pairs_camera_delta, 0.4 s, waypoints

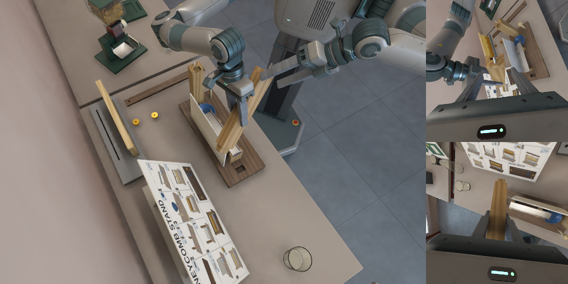R 85 -76 866, 19 65 73, -55 -55 63, 39. L 178 -184 788, -71 20 68, 70 9 70, 81. Base. Camera 1178, 1 -42 -91

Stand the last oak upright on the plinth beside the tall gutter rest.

R: position x=-1 y=-1 z=+0 rotation rx=+0.1 ry=+0.0 rz=+0.0 grip=-10 | L: position x=-43 y=+12 z=+40 | base forward=+0 left=+0 turn_left=+0.0
